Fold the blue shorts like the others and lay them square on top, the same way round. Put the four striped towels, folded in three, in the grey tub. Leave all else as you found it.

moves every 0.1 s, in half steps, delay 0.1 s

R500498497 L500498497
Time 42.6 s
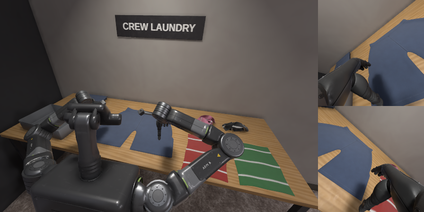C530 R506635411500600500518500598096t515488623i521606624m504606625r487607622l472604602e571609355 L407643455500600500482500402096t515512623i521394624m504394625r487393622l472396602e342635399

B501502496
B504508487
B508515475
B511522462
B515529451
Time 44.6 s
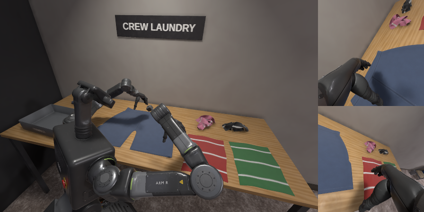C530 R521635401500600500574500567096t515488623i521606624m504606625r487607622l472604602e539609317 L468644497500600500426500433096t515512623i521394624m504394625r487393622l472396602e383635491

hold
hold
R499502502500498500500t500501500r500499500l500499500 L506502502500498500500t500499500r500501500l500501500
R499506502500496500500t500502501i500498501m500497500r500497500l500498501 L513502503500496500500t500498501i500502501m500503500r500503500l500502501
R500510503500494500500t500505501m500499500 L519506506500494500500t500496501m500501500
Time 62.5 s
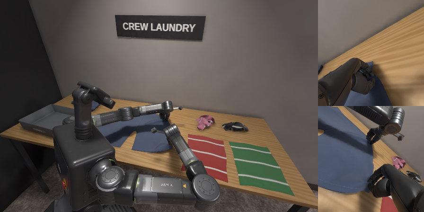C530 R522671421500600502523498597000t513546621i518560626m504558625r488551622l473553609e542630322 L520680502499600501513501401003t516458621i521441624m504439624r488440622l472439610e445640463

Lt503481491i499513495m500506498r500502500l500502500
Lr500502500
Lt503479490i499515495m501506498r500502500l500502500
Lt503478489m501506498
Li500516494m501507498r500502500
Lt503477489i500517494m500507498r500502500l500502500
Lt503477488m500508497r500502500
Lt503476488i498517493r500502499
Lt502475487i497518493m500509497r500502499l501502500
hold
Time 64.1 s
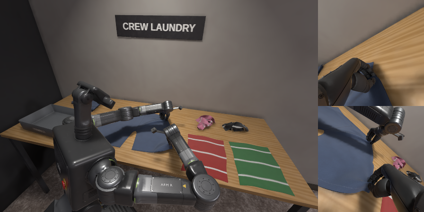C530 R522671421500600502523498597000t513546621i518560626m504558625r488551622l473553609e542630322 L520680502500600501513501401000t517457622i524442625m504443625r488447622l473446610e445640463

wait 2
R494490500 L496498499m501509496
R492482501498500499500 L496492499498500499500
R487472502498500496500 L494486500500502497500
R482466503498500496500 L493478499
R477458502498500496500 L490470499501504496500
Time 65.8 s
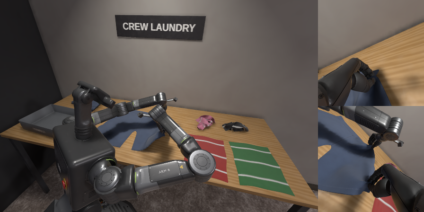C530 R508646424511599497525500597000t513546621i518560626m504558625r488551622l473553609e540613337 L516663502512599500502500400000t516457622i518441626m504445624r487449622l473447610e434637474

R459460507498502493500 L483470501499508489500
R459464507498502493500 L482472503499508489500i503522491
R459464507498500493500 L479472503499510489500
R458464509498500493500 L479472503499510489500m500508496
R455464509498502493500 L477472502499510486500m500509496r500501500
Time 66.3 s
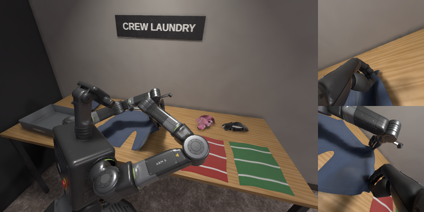C530 R498636426517598495526500596000t513546621i518560626m504558625r488551622l473553609e535603347 L512656503521598498494500400000t519456622i525443626m505445625r487449622l473448610e426638479

R454468507498502493500 L476472503499510486500i493518492
R454468507498502493500 L476472503499510486500
R458472509498502493500 L480476501498510487500l500501500
R465478507 L483480501499508489500i494519492
R473484503500500497500 L486484501499506492500
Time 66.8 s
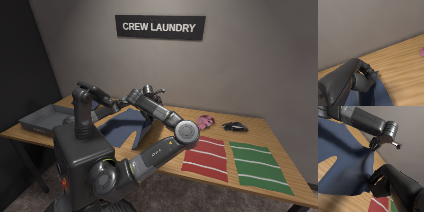C530 R487628429523597493528500596000t513546621i518560626m504558625r488551622l473553609e528594357 L507650503532594495485500401000t517456622i525444626m504445625r487450622l473448610e416640484

R483488501500500497500 L490488499498504493500i495520491
R490492499 Lr500501499
hold
Lt504472486
hold
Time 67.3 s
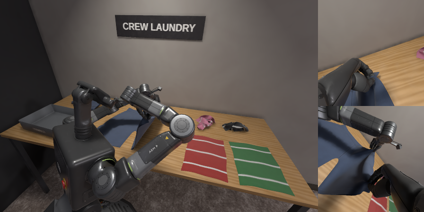C530 R483626430525597492528500596000t513546621i518560626m504558625r488551622l473553609e525591360 L505648504537593493482499402000t516456622i519442626m504446625r487450621l473449610e413641485

R500498497
Lt504473485i500523490
hold
R501498496 L500496497m501510495
hold
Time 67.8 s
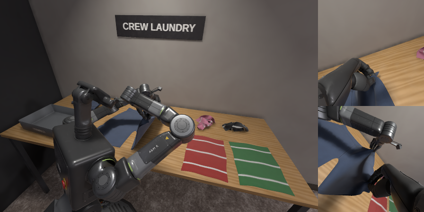C530 R483626430525597492528500596000t513546621i518560626m504558625r488551622l473553609e525591360 L505648504537593493482499402000t518455622i524442626m504445625r487451621l473449610e413641485

hold
hold
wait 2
B497505500
B491515500
L496496499 B485526500
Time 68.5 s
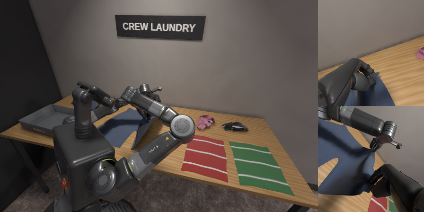C530 R483626430525597493528500596000t513546621i518560626m504558625r488551622l473553609e524591360 L505648504537593493482499402000t519455622i525442626m505446625r487451621l473449610e412641485

B479535500
B474543500
B471549500
B468553500
B468554500
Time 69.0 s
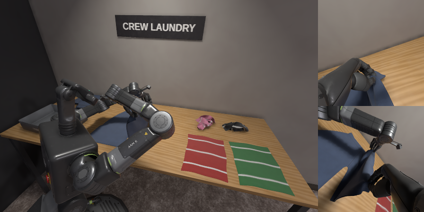C530 R460626436525597493528500596000t513546621i518560626m504558625r488551622l473553609e502591367 L482647511537593493482500402000t519455622i525442626m505446625r487451621l473449610e390641492

B468554500
B469552499
B471548499
B476541500
B481533501
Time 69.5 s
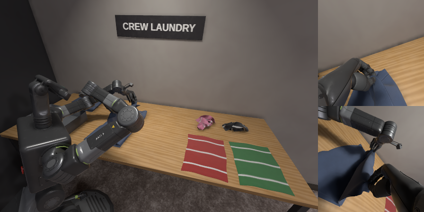C530 R428626446525597492528500596000t513546621i518560626m504558625r488551622l473553609e470591377 L450647521537593492482499402000t519455622i525442626m505446625r487451621l473449610e358641502

B486523500
B492512500
hold
hold
hold
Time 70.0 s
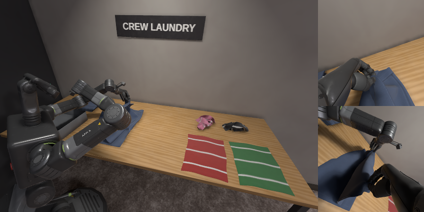C530 R416626450525597492528500596000t513546621i518560626m504558625r488551622l473553609e458591380 L438647524537593493482499402000t519455622i525442626m505446625r487451621l473449610e346641505

hold
hold
hold
hold
hold
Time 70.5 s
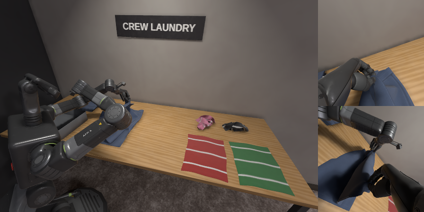C530 R416626450525597492528500596000t513546621i518560626m504558625r488551622l473553609e458591380 L438647524537593493482499402000t519455622i525442626m505446625r487451621l473449610e346641505

hold
hold
hold
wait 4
Le497492503
Le488474508
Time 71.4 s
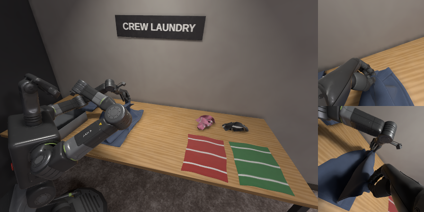C530 R416626450525597492528500596000t513546621i518560626m504558625r488551622l473553609e458591380 L438647524537593493482499402000t519455622i525442626m505446625r487451621l473449610e346641505

Le478456513
Le478446513
Le478446510
Le481446507
Le483444504
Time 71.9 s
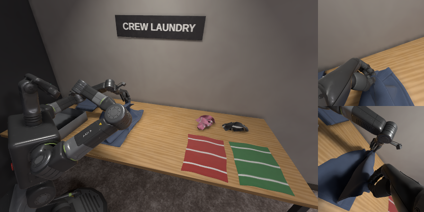C530 R416626450525597492528500596000t513546621i518560626m504558625r488551622l473553609e458591380 L438648524537593493482500402000t519455622i525442626m505446625r487451621l473449610e341631508

Le486446501
Le487446499
Le490444496
L500496497e492444493
Le494450492
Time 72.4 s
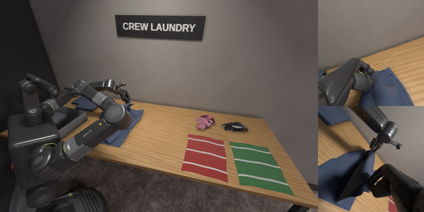C530 R416626450525597492528500596000t513546621i518560626m504558625r488551622l473553609e458591380 L438648524537593493482499402000t519455622i525442626m505446625r487451621l473449610e337616508

hold
hold
hold
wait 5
R497498497
R493502499 L497500497500500497500
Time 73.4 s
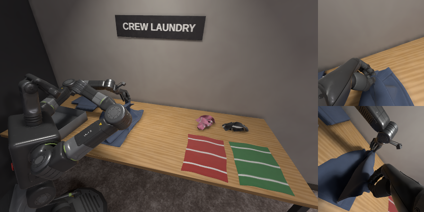C530 R416626450525597492528500596000t513546621i518560626m504558625r488551622l473553609e458591380 L438647524537593493482499402000t519455622i525442626m505446625r487451621l473449610e336610507

R487506499 L493502499
R477512502500498497500 L489506501500502494500
R469516502498496496500 L489508501499502492500e476506506
R463520503500496494500 L486514501499502489500
R459526504500496494500 L483514501499502486500
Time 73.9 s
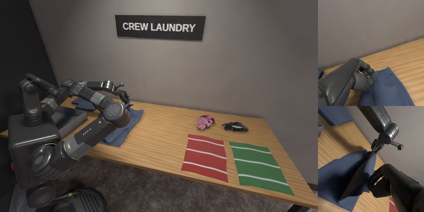C530 R411629451527596492527501596000t513546621i518560626m504558625r488551622l473553609e456591384 L436650524541591492481500402000t519455622i525442626m505446625r487451621l473449610e333611508

R458530506500496494500i501478491 L480518501496504486500
R458532506498496496500 L483518501496504486500
R459532504498496496500 L483518501496504486500
R462532501500496494500 L484516500498504485500
R463534503500494494500t506525486 L483518501499502486500
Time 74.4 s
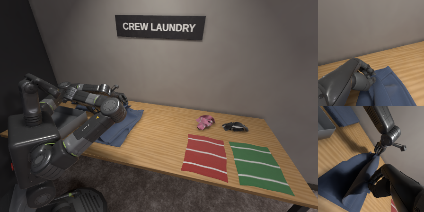C530 R400637453532594492523500597000t513546621i517560626m504557625r488551622l473553609e450591393 L432655525552584488478499403000t519455622i525442626m505446625r487451621l473449610e323617511

R465534504500494494500l500499500 L483518501498502487500
R466536502498494496500 L486518501496504486500
R467534501500494494500 L486518501496504486500
R469536502500494494500e469492523 L484518500498504485500
R472536502500494494500e466482518 L486516501498504487500
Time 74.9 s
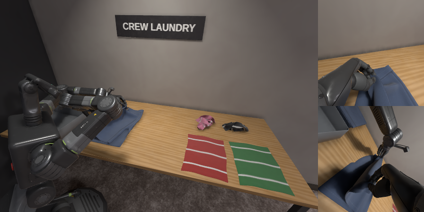C530 R393646454536593493519500598000t513546621i517560626m504557625r488551622l472553609e443593401 L429659526561578484475500403000t519455622i525442626m505446625r487451621l473449610e314623511

R482522500e478486510 L490508499499502492500
Re492496503
hold
hold
hold
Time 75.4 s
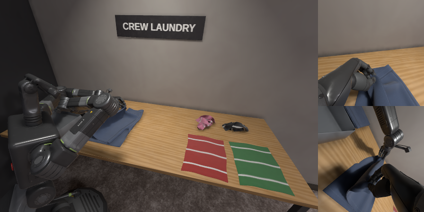C530 R389651455539592494516500599000t513546621i517560626m504557625r488551622l472552609e438590404 L427662526565574482474500404000t519455622i525442626m505446625r487451621l473449610e310625511

hold
hold
L498498499
R500498497
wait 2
R489516498500496497500 L496504499498502493500
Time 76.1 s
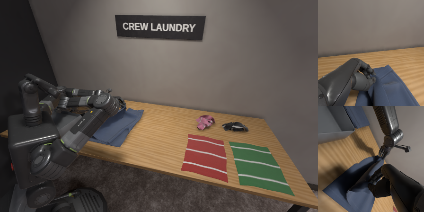C530 R389651455539592494516500599000t513546621i517560626m504557625r488551622l472552609e438590404 L427662526565574482474500404000t519455622i525442626m505446625r487451621l473449610e310625511

R476534500501494496500 L489514501496502489500
R472544502500492494500 L483520501496504486500
R473542500500492494500 L484518500496504486500
R477544499500492494500e477536533 L487518499496504486500
R477546499500492494500e487552536 L489518498496504486500
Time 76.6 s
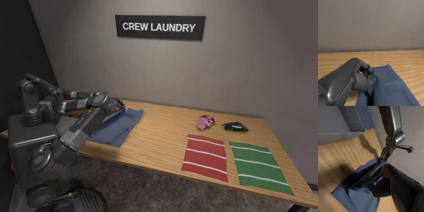C530 R383661456543590496510500599000t513546621i517560626m504557625r488551622l472552609e433593409 L424666527572566478471500404000t519455622i525442626m505446625r487451621l473449610e304629511

R480542499500492497500e491560532 L490516499495504488500e478512494
R484532500500494497500e495556524 L490512499496502489500e486506495
R489524498500496497500e494534516 L493506499499502492500
R493520496500496497500e494520510 L495508496498502496500
hold
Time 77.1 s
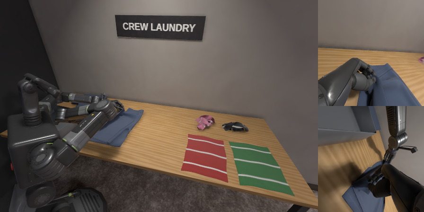C530 R379670456546589497505500600000t513546621i517560626m504557625r488551622l472552609e431605416 L422669527577558474468500405000t519455622i525442626m505446625r487451621l473449610e299632509

L498500499
R500498497
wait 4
L503496497
hold
hold
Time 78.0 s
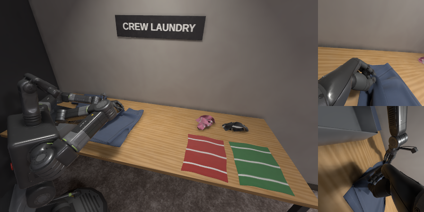C530 R379671456547588498504500600000t513546621i517560626m504557625r488551622l472552609e430606416 L422670527577558474468500405000t519455622i525442626m505446625r487451621l473449610e299632509

hold
R504492495 L505494497
R511484494 L510490495
R521476491500502500500 L517484493
R528470490500504500500 L521482491502500501500
R535462488500504500500 L526478491503500503500
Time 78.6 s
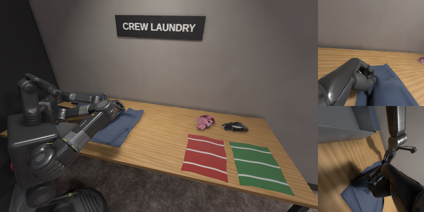C530 R381669456547588498505500600000t513546621i517560626m504557625r488551622l472552609e433604415 L423669526577558474468500405000t519455622i525442626m505446625r487451621l473449610e301632510

R540456487501504498500 L532474491502500504500
R543454487500504497500 L533470489
R542456486498504499500e527464463 L533472489502500504500e516494503
R543454487498504499500e524452454 L533472489e536488505
R543454487500504497500e524458454 L533472489e537482503
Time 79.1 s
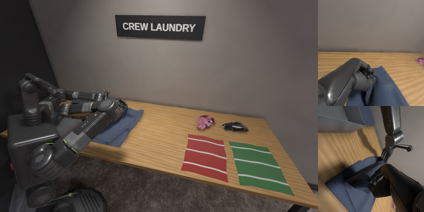C530 R392658453547588496509500600000t513546621i517560626m504557625r488551622l472552609e441598406 L431663524575560474468500405000t519455622i525442626m505446625r487451621l473449610e308630511

R544456486500504497500 L533474489502498504500
R544454486501504498500 L533472489
R546456484500504500500 L535474488502500504500
R544458486498504499500 L535474488
R546458487500506497500 L533472489503500503500
